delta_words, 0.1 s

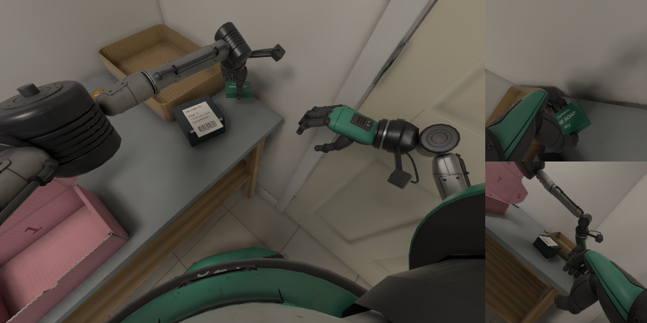R 179 390 295, -42 87 27, -72 -50 48, 49, tips 15 15 124, 21 79 125, 4 79 126, -13 79 121, -28 81 110. L -3 428 521, -1 100 0, 2 0 -100, 50, tips 16 -14 124, 21 -79 126, 4 -79 125, -13 -79 121, -27 -77 109. Base. Camera 1285, 2 86 50, 100 -2 0

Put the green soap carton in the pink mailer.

R right 0 open 1t500500500i500500500m500500500r500500500l500500500 L left 3 up 47 near 19 ccw 1 close 15t499488498i500506500m500504499r500501501l500501500 B500500500
